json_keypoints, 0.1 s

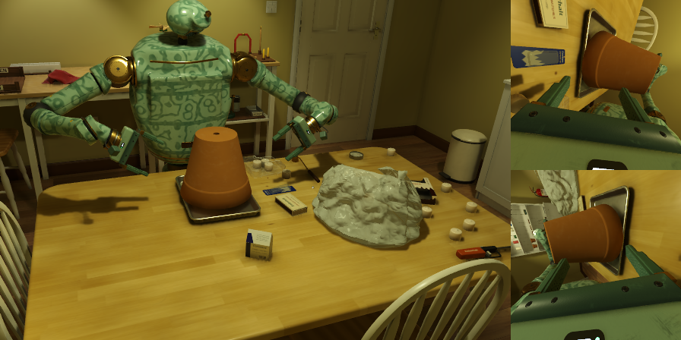R 425 -182 192, 8 86 -51, 19 -52 -83, 104. L 407 293 166, 7 -83 -55, -5 -55 83, 90. Base. Camera 1797 -365 810, -84 33 -43, 35 94 4
{"right": {"points": [415.4, -284.5, 253.6, 412.7, -149.9, 243.7, 436.3, -213.9, 140.5]}, "left": {"points": [398.0, 393.2, 231.9, 404.0, 262.8, 212.3, 409.8, 323.3, 120.6]}, "base": [0.0, 0.0, 0.000]}

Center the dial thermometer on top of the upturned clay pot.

{"right": {"points": [415.6, -307.2, 290.1, 405.3, -174.2, 269.1, 460.1, -241.5, 180.9]}, "left": {"points": [361.6, 432.9, 231.2, 379.9, 306.5, 197.8, 387.5, 377.6, 114.2]}}
